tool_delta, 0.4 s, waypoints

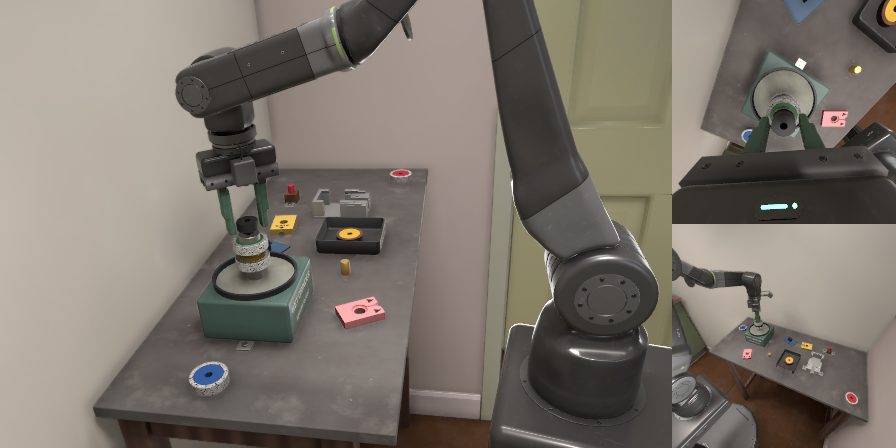R -167 371 784, 1 100 0, 91 0 41, 42. Base. Camera 1447, -3 44 90, 100 7 0

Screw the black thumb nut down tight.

R500499501499500397500
